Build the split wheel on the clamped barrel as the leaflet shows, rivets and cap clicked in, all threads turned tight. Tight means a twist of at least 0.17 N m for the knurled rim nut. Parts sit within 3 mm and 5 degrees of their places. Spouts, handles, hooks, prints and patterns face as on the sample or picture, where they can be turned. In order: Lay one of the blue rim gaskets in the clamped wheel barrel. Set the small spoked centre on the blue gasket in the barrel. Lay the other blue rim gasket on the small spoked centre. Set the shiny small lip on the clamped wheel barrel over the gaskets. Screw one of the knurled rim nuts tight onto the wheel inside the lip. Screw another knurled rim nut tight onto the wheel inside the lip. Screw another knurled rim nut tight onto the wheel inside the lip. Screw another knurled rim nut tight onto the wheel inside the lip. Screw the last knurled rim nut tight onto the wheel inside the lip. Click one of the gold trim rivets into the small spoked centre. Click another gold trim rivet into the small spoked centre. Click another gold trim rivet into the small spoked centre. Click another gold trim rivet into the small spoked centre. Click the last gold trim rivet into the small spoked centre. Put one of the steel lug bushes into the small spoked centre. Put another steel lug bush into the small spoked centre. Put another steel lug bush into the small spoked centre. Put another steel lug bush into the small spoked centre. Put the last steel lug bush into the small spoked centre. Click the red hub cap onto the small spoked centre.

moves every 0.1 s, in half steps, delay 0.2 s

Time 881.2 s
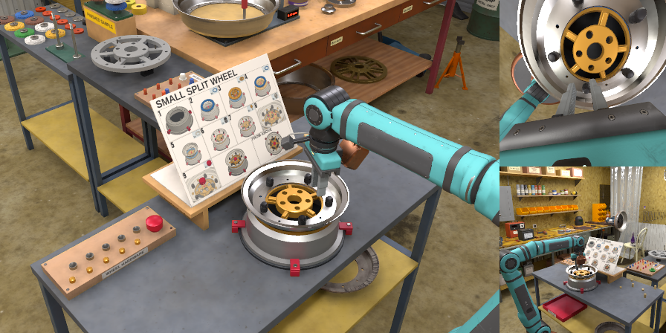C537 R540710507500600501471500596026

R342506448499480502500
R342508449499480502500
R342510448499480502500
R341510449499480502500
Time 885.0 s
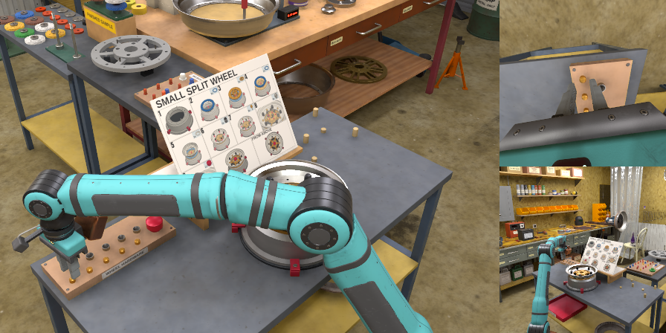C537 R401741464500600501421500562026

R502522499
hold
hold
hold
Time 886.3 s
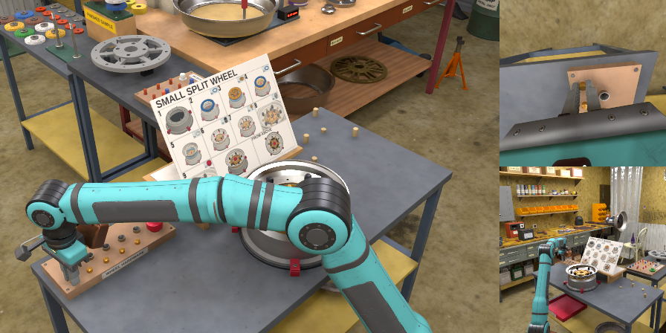C537 R401746464500600500421500562013

hold
hold
hold
R503480500
R503460500
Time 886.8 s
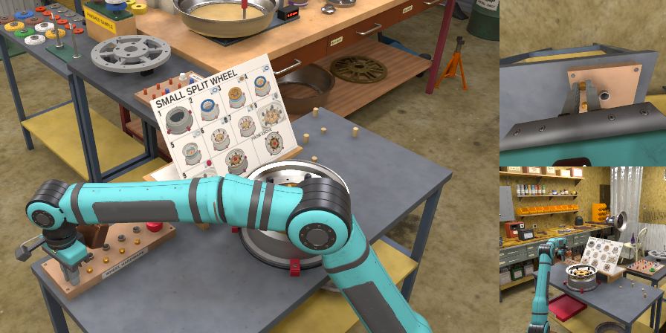C537 R401747464500600500421500562013

R503436500
R504416499
R511392504500504500500
R522370508500510500500
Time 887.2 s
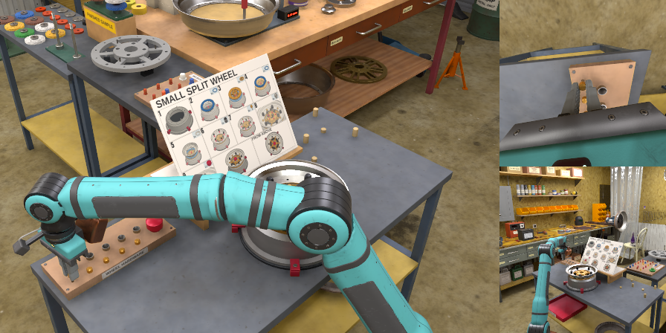C537 R401739464500600500421500562013

R542362521500514500500
R562368529500518500500
R585388541500520500500
R605408551500520500500
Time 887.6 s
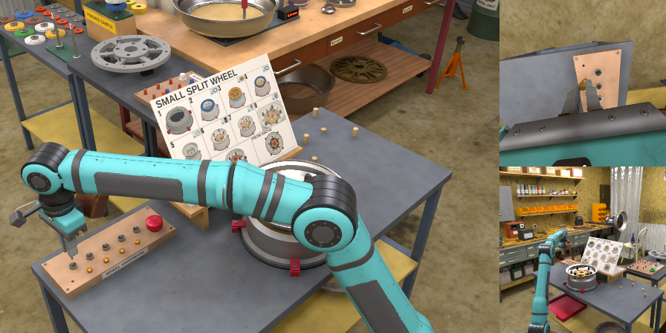C537 R405721466500600500425500566013

R626432560500522500500
R639450567500522500500
R649468572500522500500
R654480574501522498500
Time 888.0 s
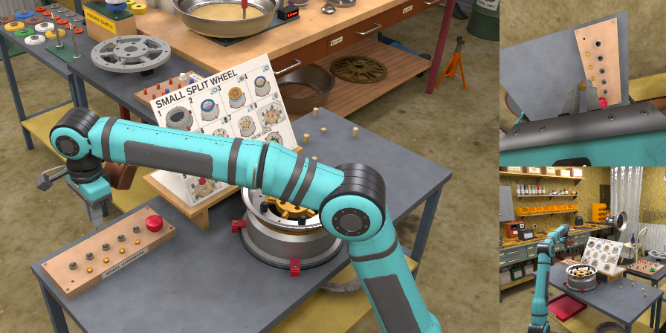C537 R424706476500600499434500575013

R654488575501522498500
R655492575501524498500
R654494574501524498500
R655494574500524500500
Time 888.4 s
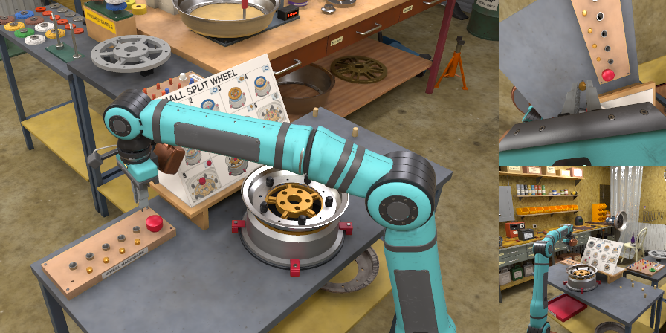C537 R445704486500600499443500582013

R655494573501522498500
R656492574501522498500
R655492575501522498500
R655496575501522498500
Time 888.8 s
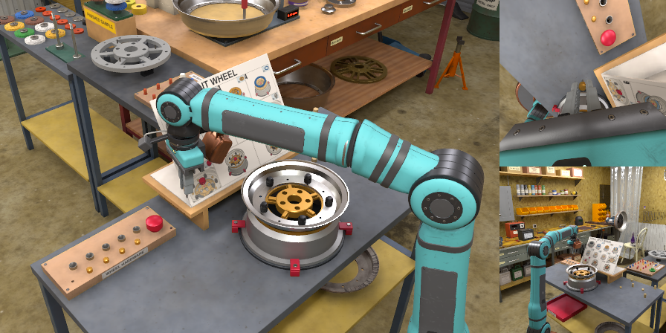C537 R473703500500600499455501589013

R651506574501522498500
R646520571503522499500
R627546560503520499500
R603568549502516501500
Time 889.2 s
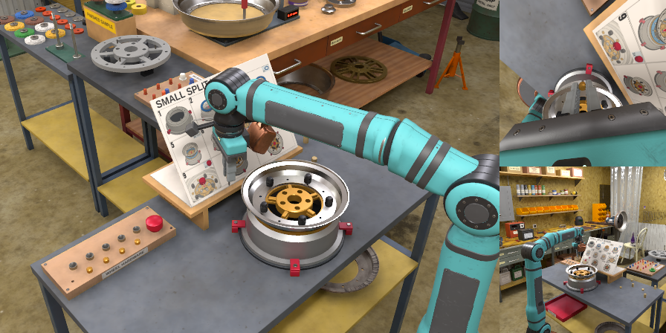C537 R497704512500600499467501594013

R567580532501510498500
R539574518501506498500
R517550507
hold
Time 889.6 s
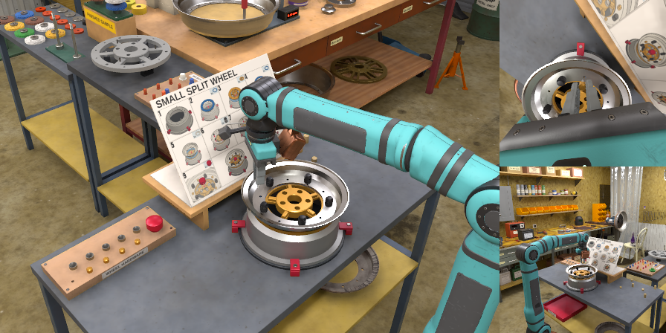C537 R510716518500600499474501596013

hold
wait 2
R501500498
R500502500
R500506500
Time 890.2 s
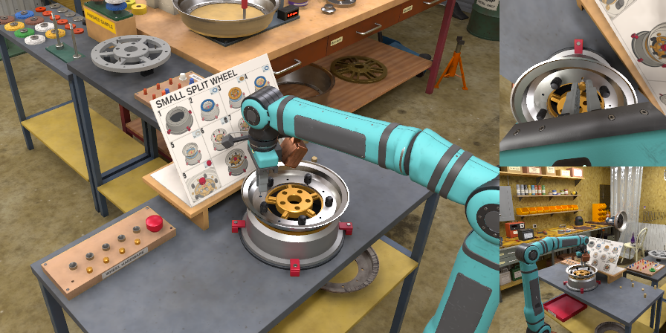C537 R511719519501600500474501597013

R500508500
R502510499
R502512499
R502514499
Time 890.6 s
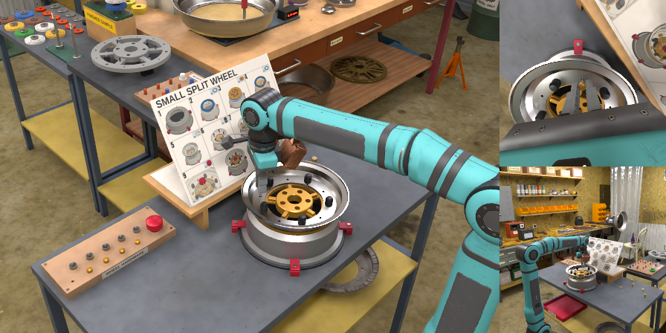C537 R511721519501600500474501597013

R502514499
R502514499
R502512499
R502512499
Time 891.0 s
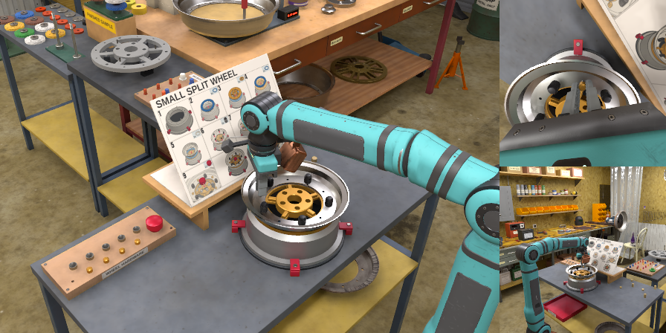C537 R511723519501600500474501597013

R502512499501500502490
R501512498
R502510499
R502512499500500500500
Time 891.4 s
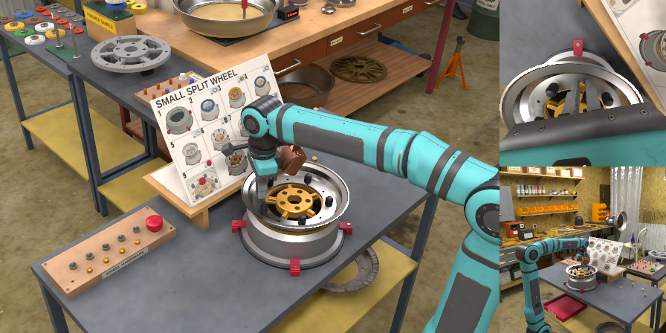C537 R511725519500600500474500597012

R502516501
R502522501
R502526501
R502530499
R502534499
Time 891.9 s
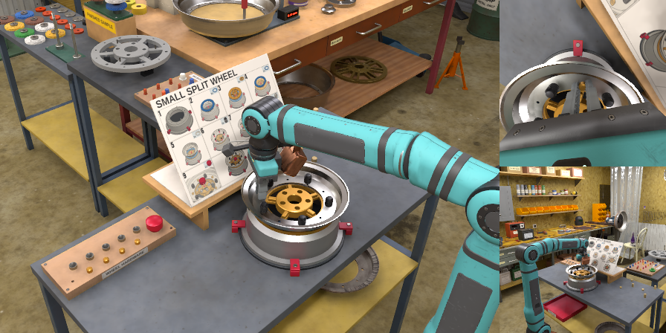C537 R511726519499600500474500597012

R502498501
hold
hold
hold
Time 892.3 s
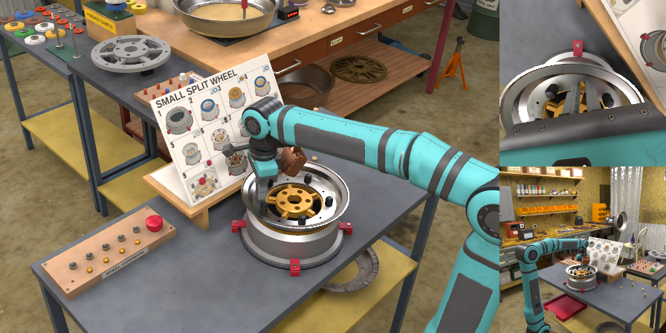C537 R511726519499600500474500597012

hold
hold
R502496501
R502494501
hold
hold
R502498499
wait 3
R502498499500500500510
R502498499500500500509
hold
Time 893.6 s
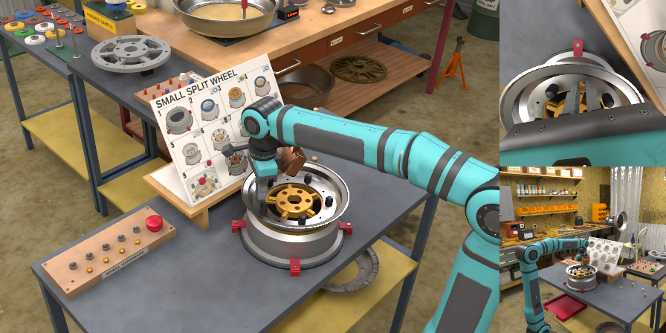C537 R511726519500600500474500597012

hold
R501488498
R499468498
R489444495
R471426486500498500500
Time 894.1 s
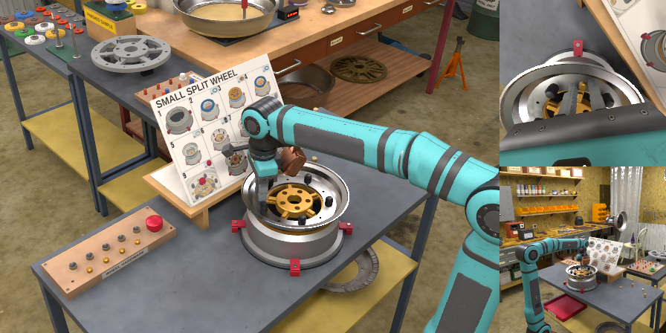C537 R511725519500600500474500597021

R445422473500494500500
R416432459500486500500
R392450449500478500500
R372472439500472500500
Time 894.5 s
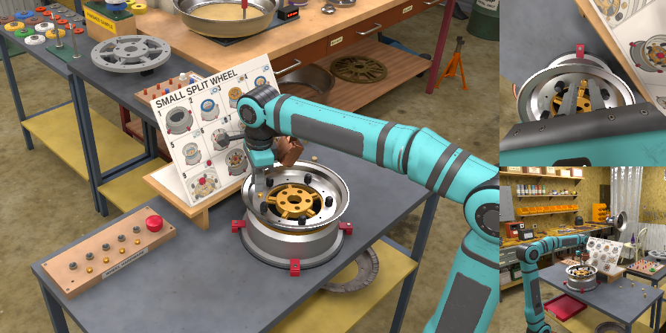C537 R505714516500600500472500596021

R360490434500470500500
R353502429499468502500
R352508428499468502503
R352512429499466502500
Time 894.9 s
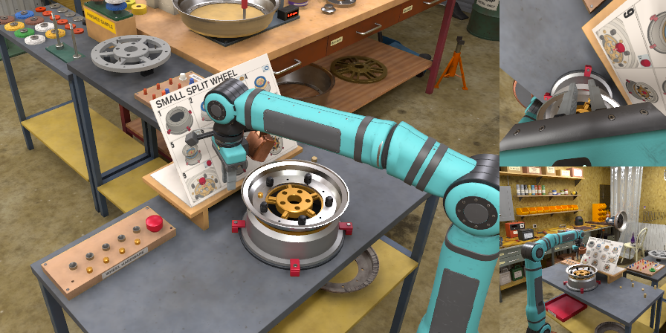C537 R488710508500600500461500592021

R354514430499466502500
R353514430499466502500
R354514431499468502500
R354512429499468502500
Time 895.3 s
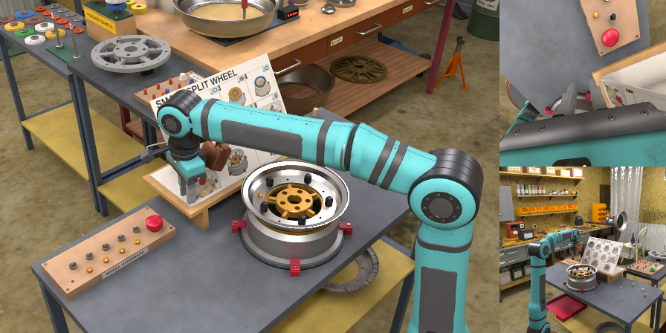C537 R464712497500600500444500583024

R353514430499468502500
R356520431499466501500
R360532434499468501500
R372546439499468501500
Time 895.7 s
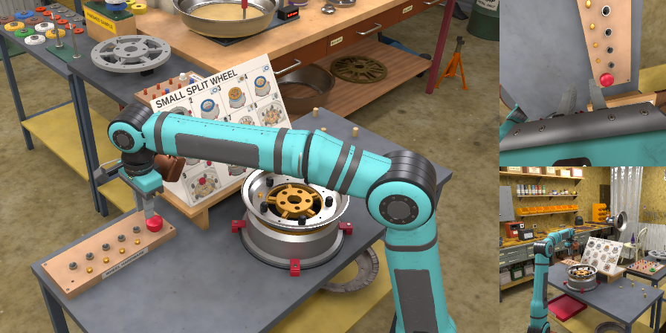C537 R440714486500600500430500572024

R389562447498472501500
R413578456500476503500
R438588468500482503500
R463584481501488502500
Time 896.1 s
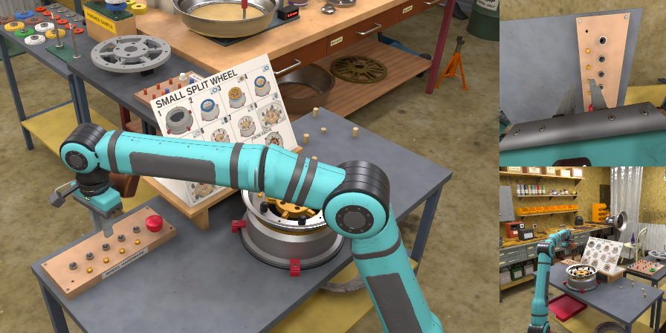C537 R416722475501600500418501557024

R482566490
R495540496
hold
hold
